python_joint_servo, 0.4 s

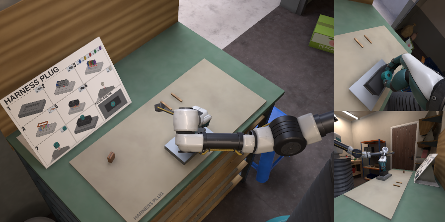R joints 55 -9 40 -40 -111 113, 578 -241 108, 0 -1 -100, -40 -92 0, 23, tips 15 26 124, 24 64 125, 7 64 125, -10 43 56, -22 42 51. Torso joints 398. Base. Camera 607 535 1247, 5 -59 -80, -100 -9 1
arm.servo_j([0.963, -0.166, 0.693, -0.696, -1.943, 1.968])
arm.gripper.move(0.023)
arm.move_thumb(0.015, 0.026, 0.124)
arm.move_index(0.024, 0.064, 0.125)
arm.move_middle(0.007, 0.064, 0.125)
arm.move_ring(-0.010, 0.043, 0.056)
arm.move_little(-0.022, 0.042, 0.051)
torso.move(0.398)
base.move(0.000, 0.000, 0.000)

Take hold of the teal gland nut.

arm.servo_j([0.904, -0.173, 0.797, -0.743, -1.911, 1.819])
arm.move_thumb(0.015, 0.025, 0.124)
arm.move_index(0.024, 0.066, 0.125)
arm.move_middle(0.007, 0.066, 0.125)
arm.move_ring(-0.011, 0.042, 0.056)
